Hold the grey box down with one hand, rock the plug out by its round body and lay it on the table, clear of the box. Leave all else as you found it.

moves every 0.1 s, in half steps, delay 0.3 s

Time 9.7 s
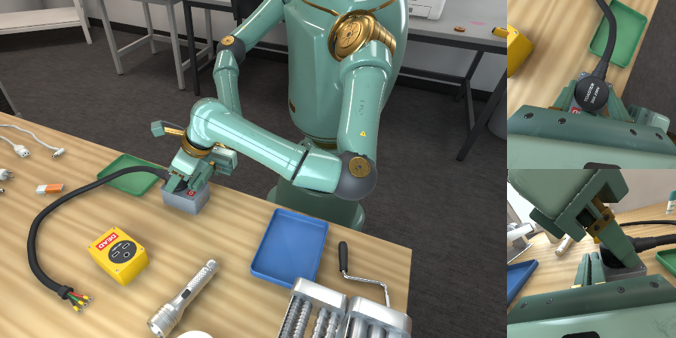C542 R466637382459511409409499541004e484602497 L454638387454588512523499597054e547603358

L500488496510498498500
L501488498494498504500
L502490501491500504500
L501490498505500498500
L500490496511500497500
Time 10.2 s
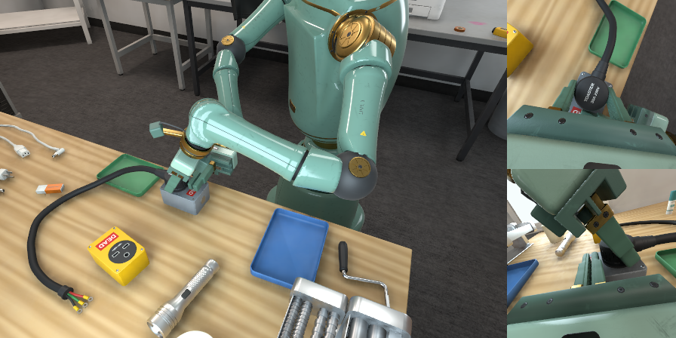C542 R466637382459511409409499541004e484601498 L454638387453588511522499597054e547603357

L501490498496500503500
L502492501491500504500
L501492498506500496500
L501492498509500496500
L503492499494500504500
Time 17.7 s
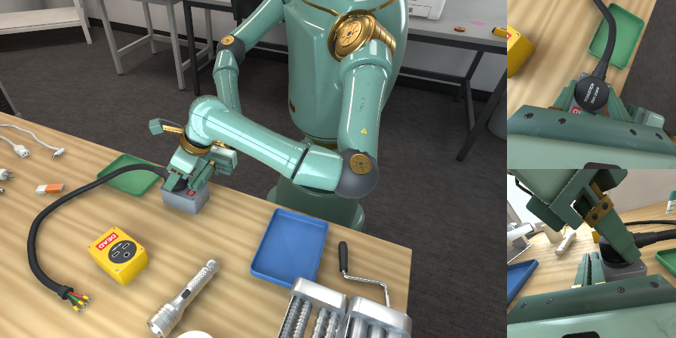C542 R466637382459511409409499541004e484601497 L454636387452587510523502597054e547601356

L503492499
L502492496506500496500
L502490496509500496500
L503492499495500502500
L503490499491500504500
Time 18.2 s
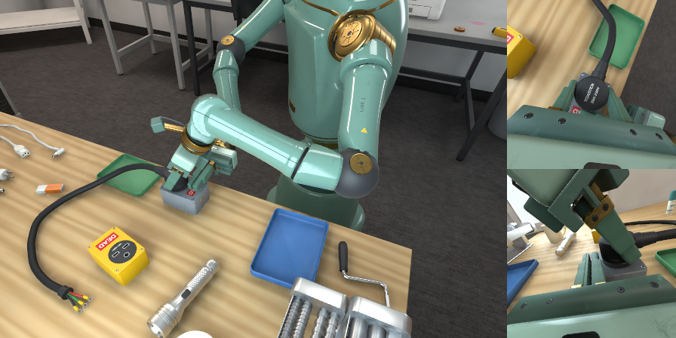C542 R466637382459511409409499541004e484601497 L454636387453588511523500597054e547601356

L502490496506500496500
hold
L503492499495500502500
L503490499491500504500
L502490496506500496500
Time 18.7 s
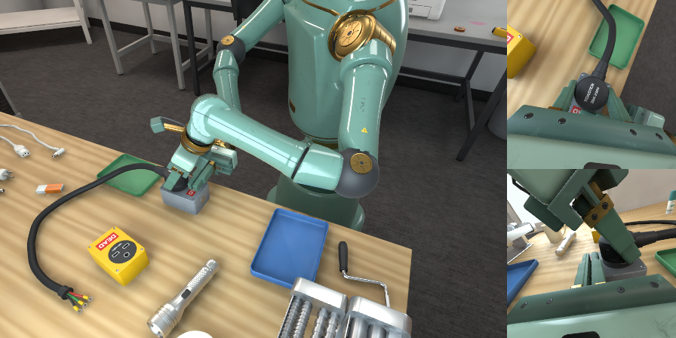C542 R466637382459511409409499541004e484601497 L454636387453588512523498597054e547600356

hold
L503492499495500502500
L503490499491500504500
L502490496506500496500
hold
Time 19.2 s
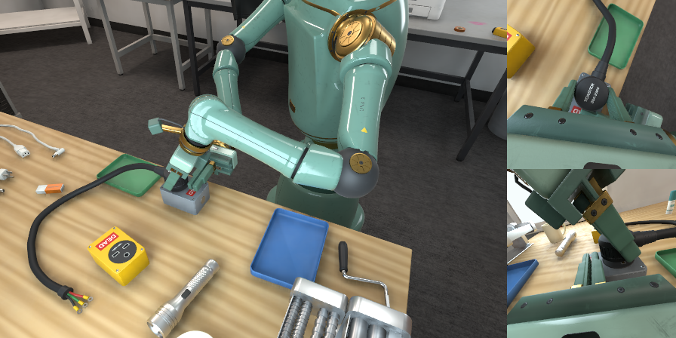C542 R466637382459511409409499541004e484601497 L454636387453587510523501597054e547600356

L503492499494500504500
L503490499
L502490496506500496500
L500490496510500494500
L503492499495500502500
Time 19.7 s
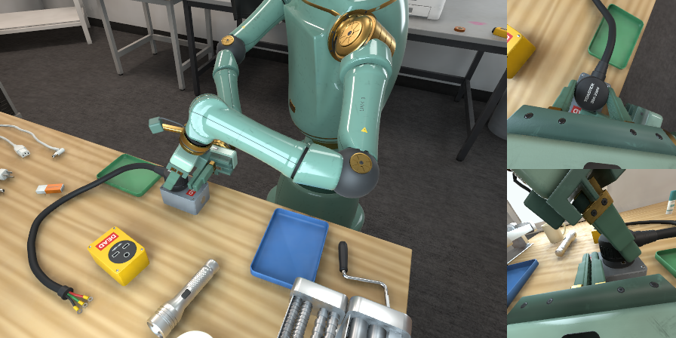C542 R466637382459511409409499541004e484602497 L454635387452587509523502597054e547600356

L503492499491500504500
L502490496506500496500
hold
L503492499495500502500
L503492499491500504500
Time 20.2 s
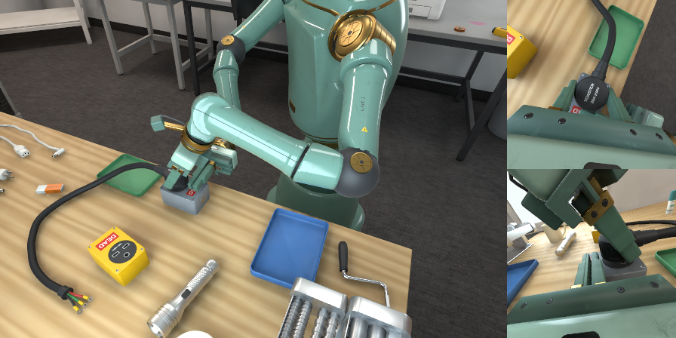C542 R466637382459511409409499541004e484601497 L454635387452587510523501597054e546600356

L502492496506500496500
L500492496512500495500
L503492499494500504500
hold
L502492496508500497500
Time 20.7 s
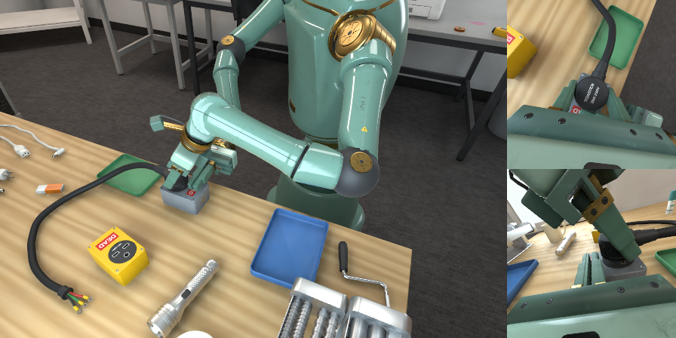C542 R466637382459511409409499541004e484601497 L454635387454588513523498597054e546600356

L501492498512500495500
R499532502 L503492499495500502500
R498532504 L503492499489500503500
L502492496506500496500
L502492496512500495500
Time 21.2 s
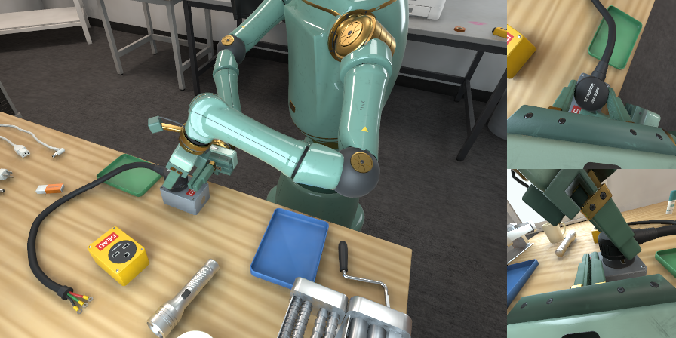C542 R466637382459511409409499541004e484601497 L454635387453588512523499597054e546600356

L503492499495500502500
L503492499489500503500
L502492496508500497500
L502492496
L503494499495500502500
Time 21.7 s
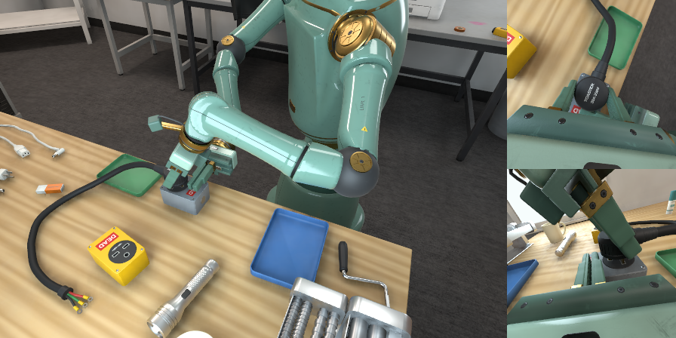C542 R466637382459511409409499541004e484602497 L454634388452587509523503597054e546599356

L503494499489500503500
L502494496506500496500
R497534501 L500498496513500493500
L501498498496500500500
R499534502 L502496501489500503500
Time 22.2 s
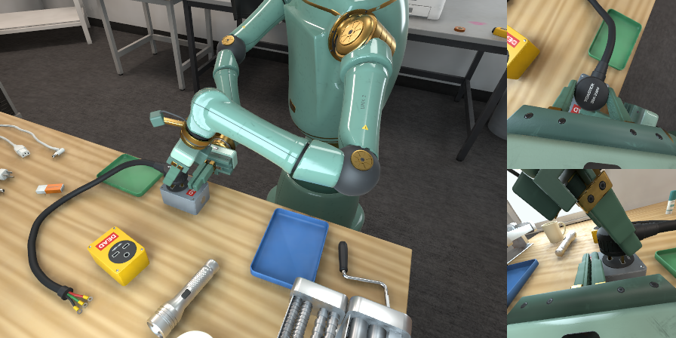C542 R466637382459511409409499541004e484602497 L454632387452587511522500597054e546598356

L501496498506500496500
L499494497
L499494497495500504500
L498494499490500506500
L498494499506500496500
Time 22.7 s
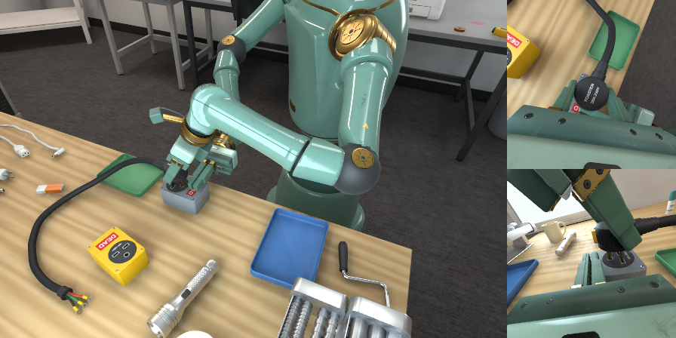C542 R466637382459511409409499541004e484602497 L454630387454588512522498597054e546597355

L497492496514500494500
L497494496504502500500
L498496499494502504500
hold
L497500496
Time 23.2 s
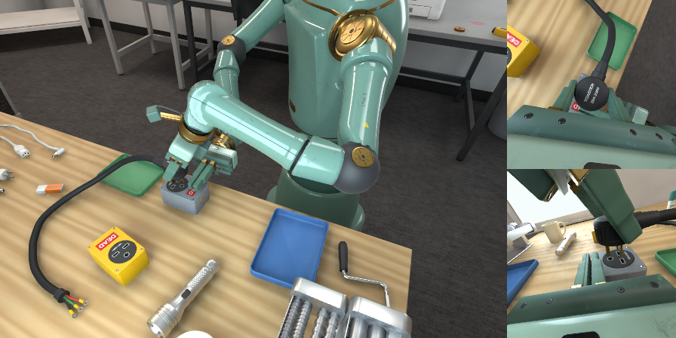C542 R466637382459511409409499541004e484602497 L454628387454588513522497597054e545597355

hold
hold
L475492487502496501500
R499532502 L451482477500490500500
R496514503 L435488469500488500500
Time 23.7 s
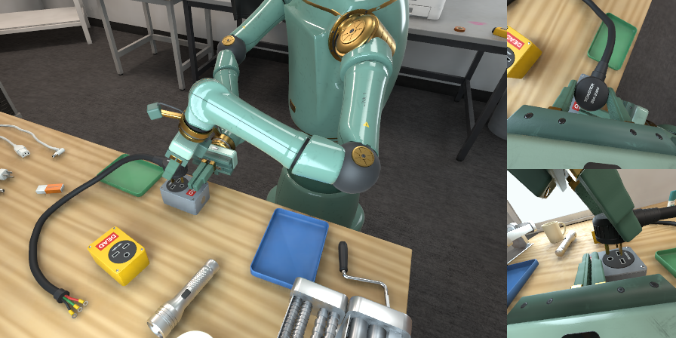C542 R466637382459511409409499541004e484602497 L455628387453588511523500597054e545596355

R497498505e485494512 L423498461500486500500
R506488519 L420510459498484499500
R517478538 L423520465498484499500
R527470557 L434538471498486499500
R532466568 L446556474498486499500e460506529
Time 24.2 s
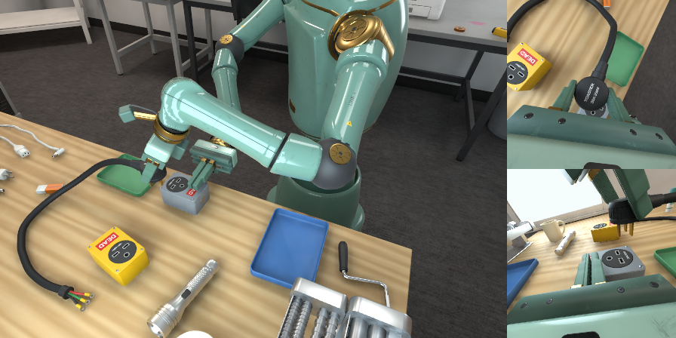C542 R466637383459515410409500541004e481601501 L439626380454589507513499599054e530596360

R532462573 L468560484497486501500e478510520
R532460570 L488552492497488501500e492512512
R527466557 L499540497e498508504
R518476539 L503526499500496500500e500504500
R510486521 L503512499
